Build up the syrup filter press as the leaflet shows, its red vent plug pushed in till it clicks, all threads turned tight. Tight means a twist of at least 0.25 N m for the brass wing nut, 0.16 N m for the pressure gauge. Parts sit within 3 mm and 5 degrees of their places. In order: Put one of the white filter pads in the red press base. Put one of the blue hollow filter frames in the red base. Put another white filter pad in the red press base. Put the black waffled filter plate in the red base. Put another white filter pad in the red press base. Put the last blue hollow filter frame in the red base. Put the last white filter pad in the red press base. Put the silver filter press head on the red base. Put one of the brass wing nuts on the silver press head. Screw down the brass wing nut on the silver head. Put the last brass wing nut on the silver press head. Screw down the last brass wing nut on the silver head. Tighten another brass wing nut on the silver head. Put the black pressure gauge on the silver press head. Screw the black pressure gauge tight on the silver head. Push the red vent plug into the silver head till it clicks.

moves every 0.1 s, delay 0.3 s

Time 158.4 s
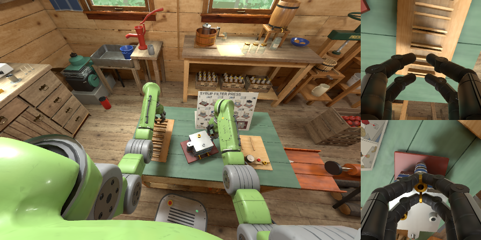C553 R550670349500600500547500412000t518493646i518507646m482507646r482492646e549616272 L462666375500600500400500501014t518515646i518485646m482485647r482515647e456621300

R501501499500542500500
R501501498500549500500
R501501498500552500500
R501501498500552500500
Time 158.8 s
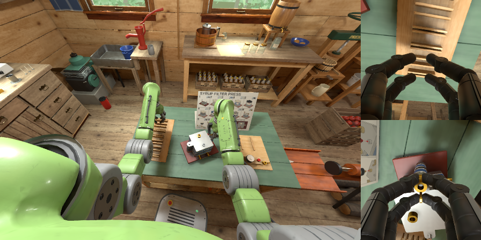C553 R550670349500600500515500401000t518493646i518507646m482507646r482492646e549617272 L462666375500600500400500501014t518515646i518485646m482485647r482515647e456621300

R501501498500552500500
R501501498500553500500
R501501498500553500500
R500501498500553500500
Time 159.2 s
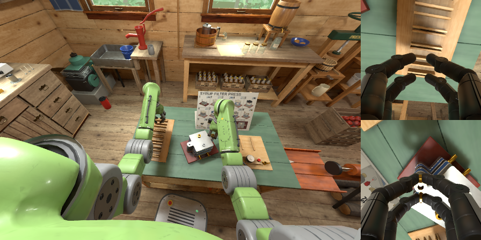C553 R551670349500600500443500418000t518493646i518507646m482507646r482492646e550620272 L462666375500600500400500501014t518515646i518485646m482485647r482515647e456621300

R500501498500552500500
R500501497500551500500
R500500497500545500500
R500501497500536500500
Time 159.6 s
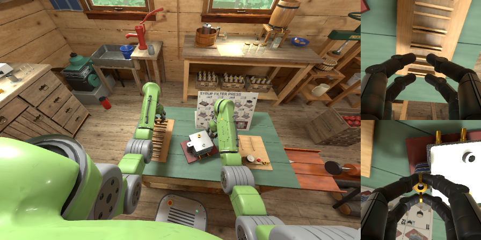C553 R551670349500600500402500482000t518493646i518507646m482507646r482492646e549623273 L462666375500600500400500501014t518515646i518485646m482485647r482515647e456621300

R500501497500521500500
hold
hold
R500499499
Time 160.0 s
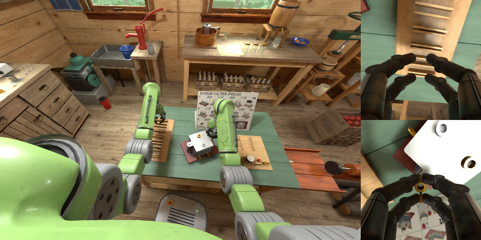C554 R550670348501600500412501547000t518493646i518507646m482507646r482492646e549625273 L461666375500600500400500501014t518515646i518485646m482485647r482515647e456621300

hold
R500499498
hold
R500499499
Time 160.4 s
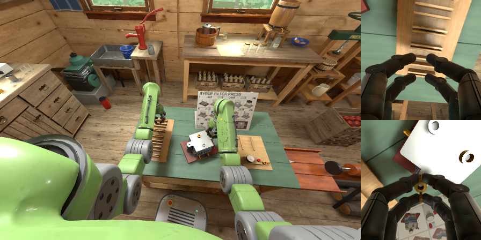C553 R551670349501600500415501552000t518493646i518507646m482507646r482492646e549625273 L461666375500600500400500501014t518515646i518485646m482485647r482515647e456621300

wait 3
Ri500478488m500478487r500522489
R500499498t500508496i500489495m500489494r500511495
R500500497t500499500i500500501m500500501r500501500
Ri500501500m500501500r500499500
Rt500498500i500501500m500501500r500498500
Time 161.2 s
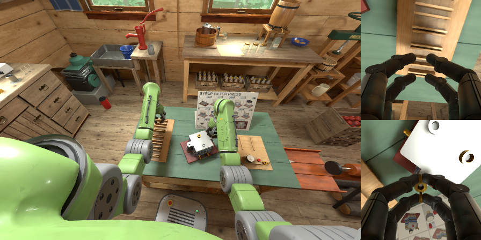C553 R551670349500600500415501552000t518493646i518507646m482507646r482492646e549625274 L461666375500600500400500501014t518515646i518485646m482485647r482515647e456621300

Rt500498500i500501499m500501499r500498499
Rt500497499i500503499m500503499r500497499
Rt500491500i500510499m500510499r500491500
Rt500486500i500515500m500515500r500486501
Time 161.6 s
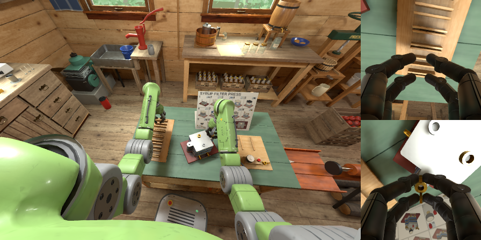C553 R550670348501600500415501552003t518490646i518510647m482509647r482490647e549626273 L462666375500600500400500501014t518515646i518485646m482485647r482515647e456621300

Rt500486501i500515501m500516501r500485501
hold
Ri500505500m500505500
Rt500498500
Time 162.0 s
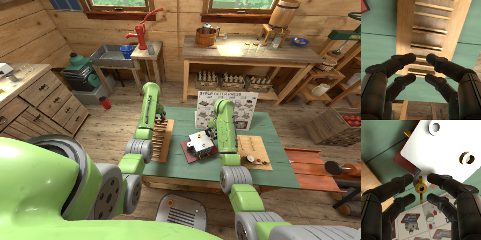C553 R550670348501600500415501552025t518479646i518520646m482520646r482480647e549626273 L462666375500600500400500501014t518515646i518485646m482485647r482515647e456621300

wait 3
R500499499
R499498499505500499500
R498497498512501497500
R498497497516501495500
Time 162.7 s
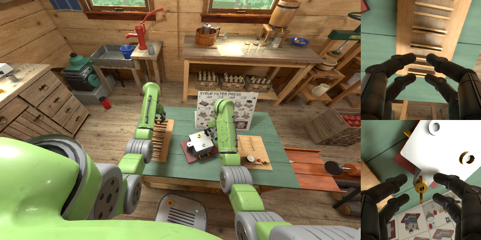C553 R551670348501600500415501552039t518472647i518527646m482527646r482472647e549626273 L462666375500600500400500501014t518515646i518485646m482485647r482515647e456621300

R498496497517501495500
R498496498517501495500
R497496498517501495500
R497497498517502495500
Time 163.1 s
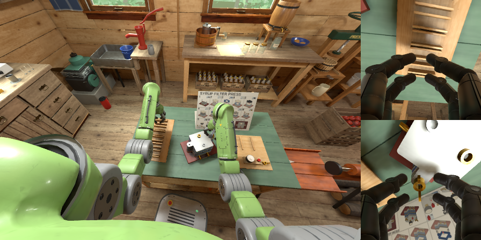C554 R550669349505599514415497553039t518472647i518527646m482527646r482472647e548631265 L461666375500600500400500501014t518515646i518485646m482485647r482515647e456621300

R497497498518502495500
R493498498513501497500
R485499499506500498500
R482499504
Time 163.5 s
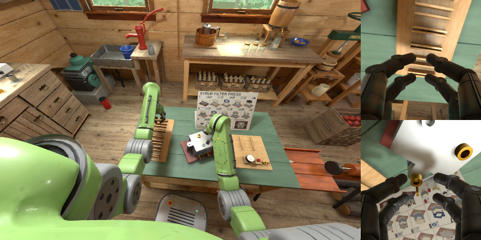C553 R549668349513591538416490553039t518472647i518527646m482527646r482472647e547637253 L462666375500600500400500501014t518515646i518485646m482485647r482515647e456621300

R483500510
R488500515t500503499
R495499519t500504499
R503499519t500505499
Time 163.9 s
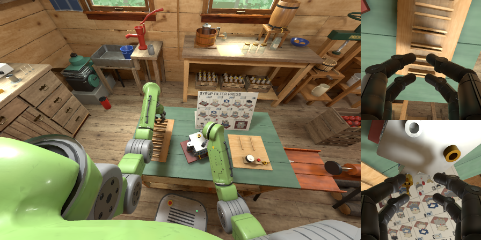C553 R544667350517586549416487552041t518470647i518527646m482527646r482472647e546639248 L462666376500600500400500501014t518515646i518485646m482485647r482515647e456621301

R511499516
R517499510
R521499504
R521500497
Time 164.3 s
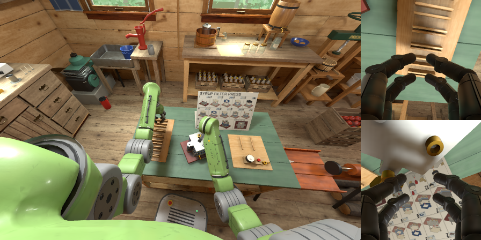C553 R541667358517586549416487552039t519473646i518527646m482527646r482472647e545638255 L462666375500600500400500501014t518515646i518485646m482485647r482515647e456621300

R519500489t500497501
R514500483t500495502
R508502479t500493502
R501503478t500492502
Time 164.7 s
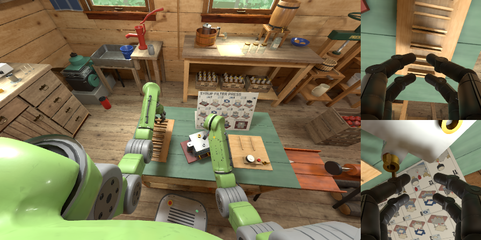C553 R549667360516586549416486552033t519478645i518527646m482527646r482472647e546637256 L462666375500600500400500501014t518515646i518485646m482485647r482515647e456621300

R493502479t500492501
R485500484
R480500491
R480500499t500501500
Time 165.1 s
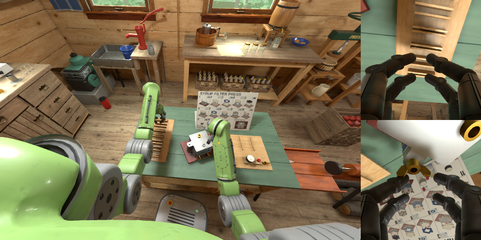C553 R552667353516586549416486552038t518473647i518527646m482527646r482472647e547639249 L462666375500600500400500501014t518515646i518485646m482485647r482515647e456621300

R481500506t500503499
R485500513t500505499
R492499518500500501500t500506499
R500499519t500507499
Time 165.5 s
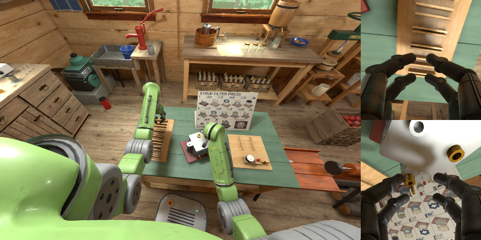C553 R545667350517585549416487552044t518467647i518527646m482527646r482472647e546640247 L461666376500600500400500501014t518515646i518485646m482485647r482515647e456621300

R507499518t500507499
R514499514t500505499
R519499508
R521499500
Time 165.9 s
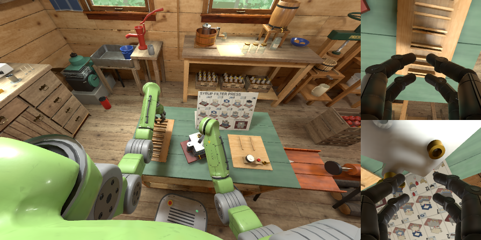C553 R541668357516586548416487552041t519470647i518527646m482527646r482472647e545638254 L462666376500600500400500501014t518515646i518485646m482485647r482515647e456621300

R521500492
R517500485t500496501
R511501480t500494502
R504502478t500492502
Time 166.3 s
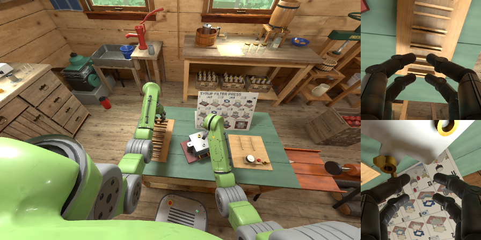C553 R548667361516586549416486552034t519478645i518527646m482527646r482472647e546637257 L462667375500600500400500501014t518515646i518485646m482485647r482515647e457621300

R497503478t500492502
R489502481t500493501
R482501487t500497501
R479500495
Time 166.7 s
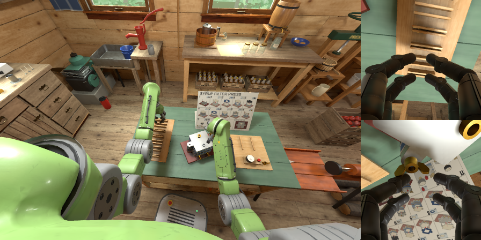C553 R552667354516586549416486552035t518476646i518527646m482527646r482472647e548639250 L462666375500600500400500501014t518515646i518485646m482485647r482515647e456621300

R480500503t500502500
R484499511t500504499
R488499516t500505499
R496499518t500506499
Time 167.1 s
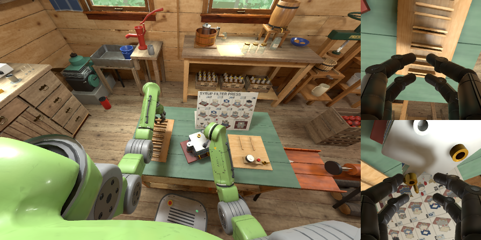C553 R545668349516586549416486552044t518467648i518527646m482527646r482472647e546640247 L461666375500600500400500501014t518515646i518485646m482485647r482515647e456621300

R504499519t500507499
R511499516
R517499511t500504499
R520499504
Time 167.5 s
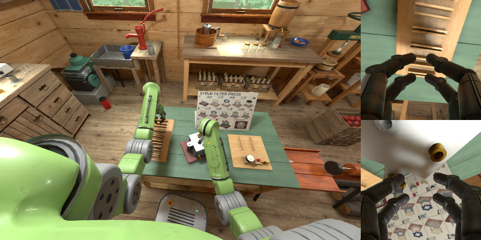C553 R541668356516586548416487552043t519468647i518527646m482527646r482472647e545638253 L462666376500600500400500501014t518515646i518485646m482485647r482515647e456621300

R521500496t500499500
R519500488t500497500
R515501482t500494501
R507502479t499493501
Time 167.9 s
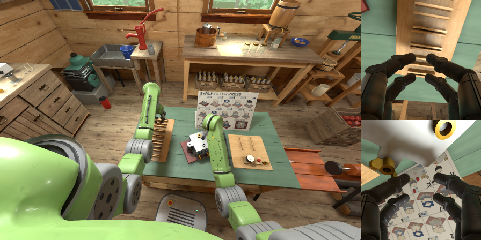C553 R547668361516586549416486552034t519477646i518527646m482527646r482472647e546637257 L462667375500600500400500501014t518515646i518485646m482485647r482515647e457621300

R500502477t499491502
R492502480t500492502
R485501484
R481500492
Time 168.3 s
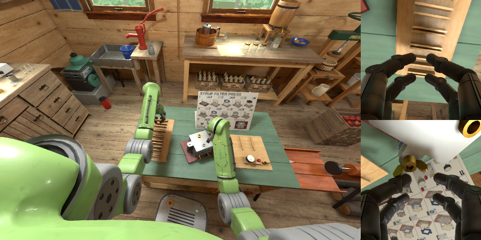C553 R552668355516586549416486552034t518477645i518527646m482527646r482472647e548639251 L462666375500600500400500501014t518515646i518485646m482485647r482515647e456621300

R479500499
R481500507t501503499
R486500514t501504499
R493499518t501506499
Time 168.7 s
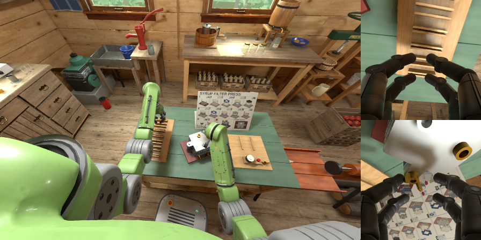C553 R547668350516586549416486552044t518468647i518527646m482527646r482472647e546640246 L461666375500600500400500501014t518515646i518485646m482485647r482515647e456621300

R500499519t500507499
R507499517
R514499514t499505499
R517499508
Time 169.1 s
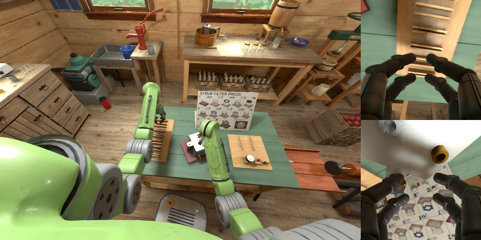C553 R541669355516586548416487552044t519468647i518527646m482527646r482472647e545639252 L462666376500600500400500501014t518515646i518485646m482485647r482515647e456621300

R516499502
R512500498t499499501
Rt499497501
Rt499495502
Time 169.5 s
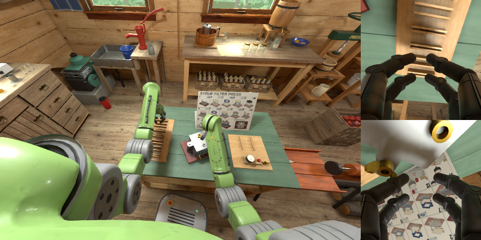C553 R545668361516586549416486552035t519476646i518527646m482527646r482472647e546637257 L462666375500600500400500501014t518515646i518485646m482485647r482515647e457621300

hold
Rt500494501
Rt500494501
Rt500494501
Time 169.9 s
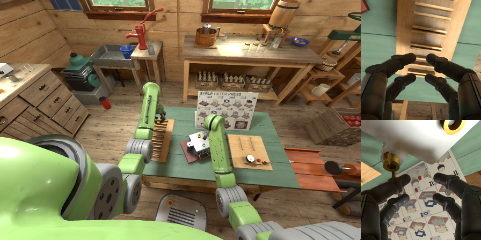C553 R548668361516586549416486552034t518477646i518527646m482527646r482472647e546638257 L462666375500600500400500501014t518515646i518485646m482485647r482515647e456621300

Rt500494501
hold
Rt501495501
Rt501495501
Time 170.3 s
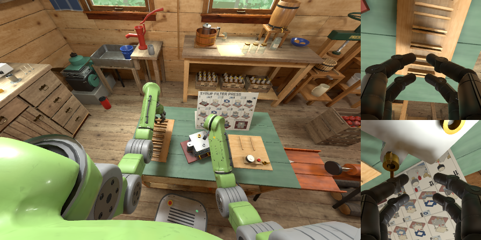C553 R548668361516586549416486552037t518474646i518527646m482527646r482472647e546637257 L462666375500600500400500501014t518515646i518485646m482485647r482515647e457621300

R502500498 L501498499
R502496498 L501493499500499500500
R501490498500498499500 L501486498
R500482497499491496500t500497500 L501478498500498500500
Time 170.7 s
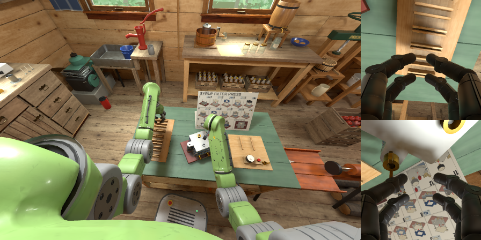C553 R548668361516586549416486552039t519472647i518527646m482527646r482472647e546637257 L462666375500600500400500501014t518515646i518485646m482485647r482515647e456621300

R497477495497483493500t500502499 L500473498500496501500
R492481490495473488500t500504499 L500477498
R487489485494465485500 L500485498500498500500
R484495481494462483500 L500492499
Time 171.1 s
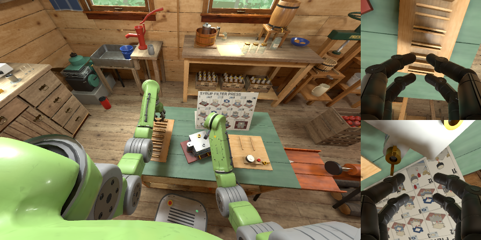C553 R548664361516586549412489547043t519468647i518527646m482527646r482472647e546637257 L462661375501600500400501499014t518515646i518485646m482485647r482515647e456618300

R482498479495461483500
R481500478496461483500
R481500479496461484500
R481500479496461484500
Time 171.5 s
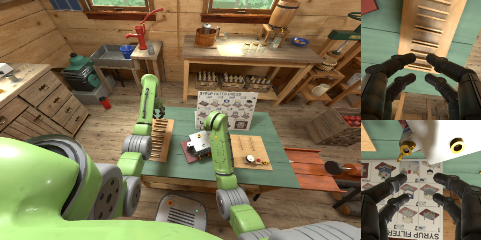C553 R543658355510587549401511501039t519472647i518527646m482527646r482472647e546636255 L461654375500600500400500496014t518515646i518485646m482485647r482515647e456614301

R481499479497461484500
R482499478498461484500
R482500479499461484500
R483503480500461484500
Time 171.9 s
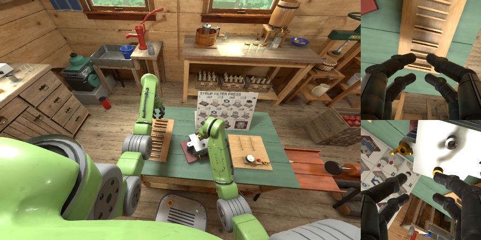C553 R534658346504588547423533445039t519472647i518527646m482527646r482472647e546636248 L461654375500600500400500496014t518515646i518485646m482485647r482515647e456614301

R485506482500463485500
R490508488500470488500
R494508493500480493500
R498505497500490497500
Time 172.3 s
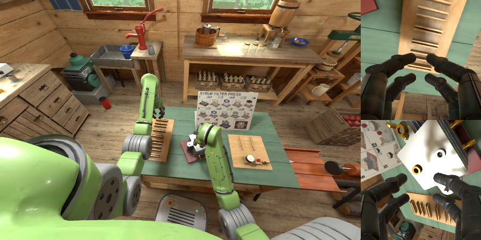C553 R526659337498589546476545414039t519472647i518527646m482527646r482472647e546635241 L461654375500600500400500496014t518515646i518485646m482485647r482515647e456614302

R500501499
hold
hold
hold
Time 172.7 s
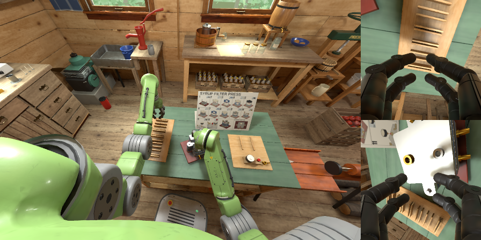C553 R523662334494589545511545412039t519472647i518527646m482527646r482472647e547635238 L462654375500600500400500496014t518515646i518485646m482485647r482515647e456614302

hold
hold
L500499498
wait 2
L500499499
B500498500
B500493501
B500486503
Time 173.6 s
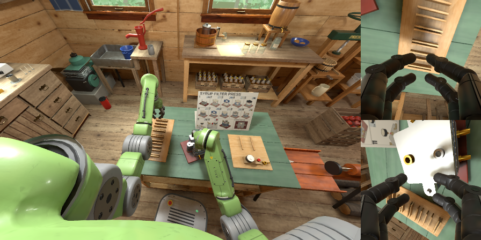C553 R523662334494589545511545412039t519472647i518527646m482527646r482472647e547636238 L461654375500600500400500496014t518515646i518485646m482485647r482515647e456614301

R503500498 B500479504
B499471505
B499465506
B499459507
